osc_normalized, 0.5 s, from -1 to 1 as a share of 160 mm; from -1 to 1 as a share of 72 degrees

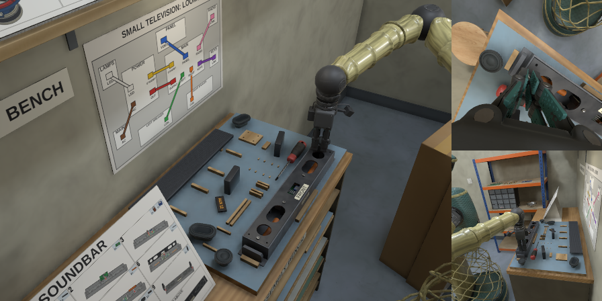R 533 -351 88, 0 0 -100, 9 100 0, 8. Base. Camera 631 727 897, 15 -77 -62, -98 -18 -1

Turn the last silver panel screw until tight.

[-0.041, -0.051, -0.001, -0.004, 0.005, -0.778, 1.00, 0.000, 0.000, 0.000]
